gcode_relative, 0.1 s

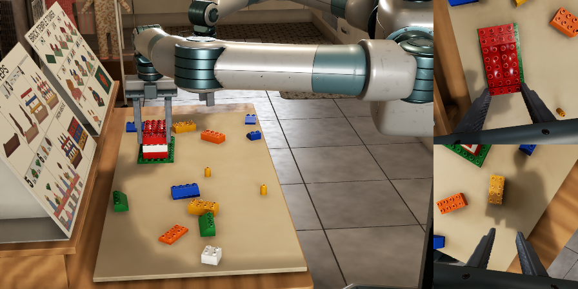R 589 -268 83, -1 0 -100, 54 -84 -1, 43. L 679 23 78, 1 0 -100, -98 -19 -1, 62. Base. Camera 289 1445 711, 14 -90 -41, -99 -15 -2

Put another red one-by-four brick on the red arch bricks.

T1 G91 G1 X-0.4 Y0.0 Z0.3
T2 G91 G1 X-0.2 Y-0.1 Z-1.9 A0.0 B0.0 C0.0 S47.3
